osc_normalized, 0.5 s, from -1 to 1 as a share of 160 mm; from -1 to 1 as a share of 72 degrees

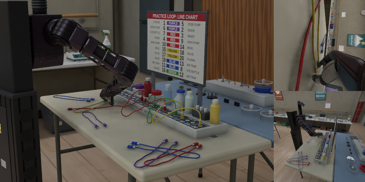R 490 75 15, 69 33 -65, -35 93 11, 14, tips 13 21 104, 13 58 105, 5 37 62, -8 34 55, -18 32 50. Base. Camera -779 -1458 526, 68 70 -22, 72 -70 0

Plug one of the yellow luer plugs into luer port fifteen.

[0.000, 0.001, -0.021, 0.000, 0.000, 0.000, 0.80, 0.004, 0.028, -0.002, 0.002, -0.033, 0.000, 0.000, 0.000, 0.000, 0.000, 0.000, 0.000, 0.000, 0.000, 0.000, 0.000, 0.000, 0.000]
